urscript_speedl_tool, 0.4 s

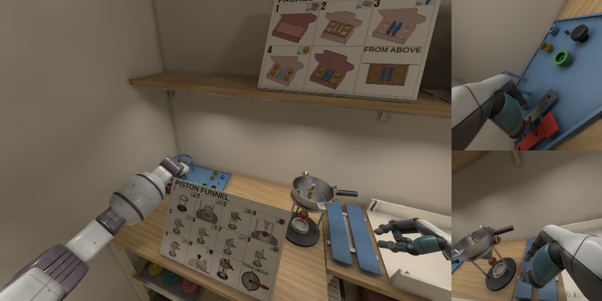R 492 521 330, -68 65 34, 46 0 89, 10, tips 21 37 153, 23 80 154, 8 54 93. L -273 659 753, -44 88 21, -35 5 -94, 14, tips 21 -34 153, 23 -82 155, 9 -55 93. Base. Camera 696, 0 52 85, 100 0 0

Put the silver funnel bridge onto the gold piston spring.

speedl(in_tool([0.000, 0.000, 0.000, 0.00, 0.00, 0.00]), a=5) # right
rq_move(233) # right
set_thumb([0.000, 0.000, 0.000]) # right
set_index([0.000, 0.000, 0.000]) # right
set_middle([0.000, 0.000, 0.000]) # right
speedl(in_tool([0.002, 0.006, 0.003, 0.00, 0.00, 0.00]), a=5) # left
rq_move(223) # left
set_thumb([0.003, -0.001, 0.001]) # left
set_index([0.000, 0.000, 0.000]) # left
set_middle([0.000, 0.000, 0.000]) # left
set_base([0.000, 0.000, 0.000])
